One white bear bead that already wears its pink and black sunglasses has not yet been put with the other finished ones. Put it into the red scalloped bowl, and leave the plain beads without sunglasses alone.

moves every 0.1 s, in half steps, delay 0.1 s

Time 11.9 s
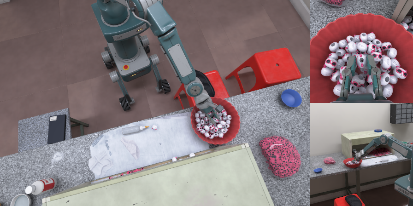C572 R563684287555561443429500430019

hold
hold
R497494503500500500510
R491478508
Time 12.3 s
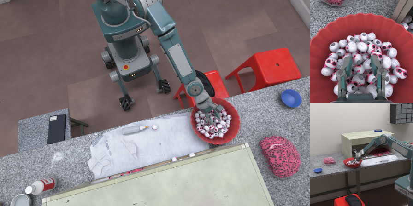C572 R563684287555561443429499430034

R486458514501500498513
R479438519
R474428525500500500512
R474424525
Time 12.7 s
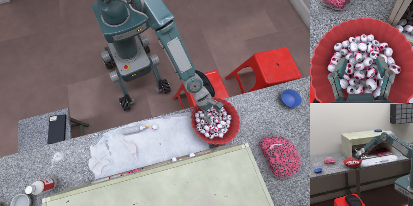C572 R561677290555561444429500430054

R477430525500500500507
R481444520
R486460514
R491480508
